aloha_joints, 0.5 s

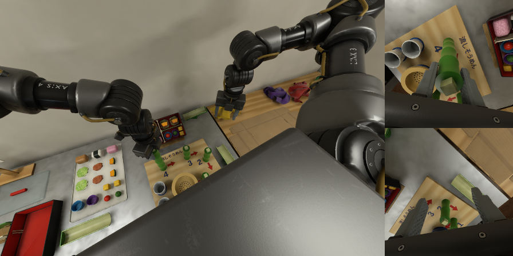R joints 115 57 -120 135 -75 4 27, 381 -359 252, 0 0 -100, -68 -74 0, 72. L joints 103 -3 -108 114 -68 4 73, 381 -5 218, 0 0 -100, 73 -68 0, 35. Torso joints 878. Base. Camera 113 -35 712, 50 -28 -82, -49 -87 0
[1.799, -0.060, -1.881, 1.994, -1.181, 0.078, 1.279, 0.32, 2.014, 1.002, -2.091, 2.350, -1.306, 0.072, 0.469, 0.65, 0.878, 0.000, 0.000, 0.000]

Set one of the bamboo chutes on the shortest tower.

[1.799, -0.061, -1.881, 1.992, -1.182, 0.079, 1.279, 0.49, 2.014, 1.002, -2.091, 2.350, -1.306, 0.072, 0.469, 0.65, 0.878, 0.000, 0.000, 0.000]
